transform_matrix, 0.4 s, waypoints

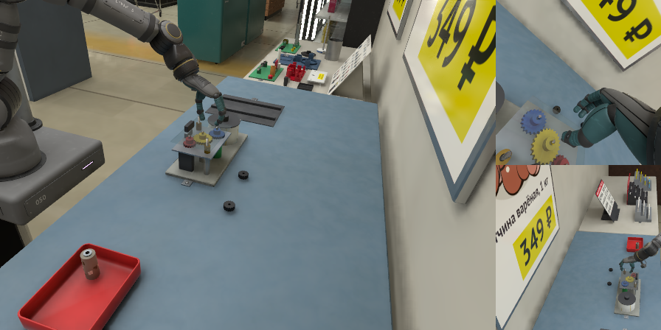R 467 248 150, 10 -1 -100, 97 -22 10, 38, tips 13 14 105, 18 65 105, 3 65 105. Base. Camera 759 -486 528, -20 81 -55, 95 29 9
matrix: 0.216 0.971 0.099 0.467 0.976 -0.216 -0.009 0.248 0.012 0.098 -0.995 0.150; gripper: 0.038; thumb: 0.013 0.014 0.105; index: 0.018 0.065 0.105; middle: 0.003 0.065 0.105
base: 0.000 0.000 0.000

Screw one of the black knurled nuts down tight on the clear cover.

matrix: 0.453 0.892 0.014 0.555 0.892 -0.453 -0.003 0.237 0.004 0.014 -1.000 0.106; thumb: 0.013 0.015 0.105; index: 0.018 0.064 0.105; middle: 0.003 0.064 0.105
